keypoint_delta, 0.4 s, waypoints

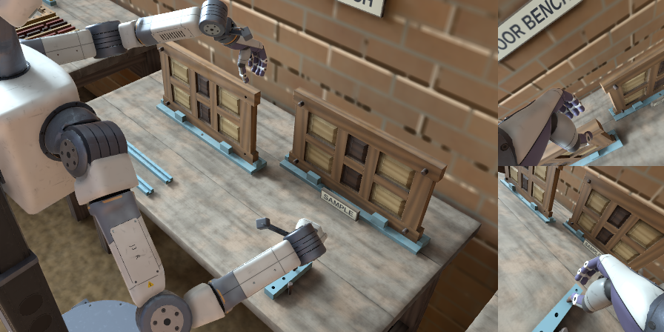R 124 990 809, -14 97 18, 42 -10 90, 24, tips 15 28 125, 23 66 125, 6 66 126, -10 41 66, -21 39 59. L 17 754 1250, 10 99 -10, -72 0 -69, 42, tips 15 -19 124, 21 -76 125, 4 -75 126, -13 -76 121, -27 -77 109. Base. Camera 1098, 0 66 75, 100 -1 0

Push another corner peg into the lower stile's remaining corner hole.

R502536496501499505497500497t500500500i500500500m500500500r500500500l500500500 L501532499503500503496500497t500500500i500500500m500501500r500501500l500500500 B500500500
